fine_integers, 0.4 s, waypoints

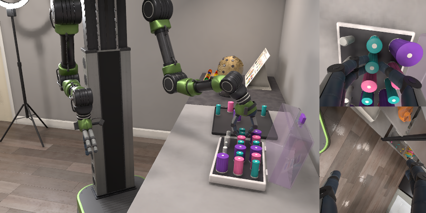R 335 -219 32, 49 0 -87, 87 0 49, 126, tips 0 -75 146, 12 74 147, -12 74 147. L 584 394 98, -2 -3 -100, 65 76 -3, 17, tips 0 18 145, 12 -16 147, -12 -16 146. Base. Camera 1506 -439 636, -85 40 -33, 43 90 0
33464,-21926,3220,19352,19281,5141,12610,0,-7487,14558,1151,7368,14672,-1152,7368,14672,58402,39410,9842,-10878,-29382,467,1701,0,1824,14494,1152,-1581,14662,-1151,-1594,14603,0,0,0

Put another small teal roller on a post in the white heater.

33489,-21922,3219,19349,19281,5139,12610,0,-7483,14560,1151,7360,14675,-1152,7360,14675,58414,39371,10325,-10879,-29381,472,2379,0,2184,14464,1151,-2044,14677,-1152,-2053,14625,-7,-3,-4
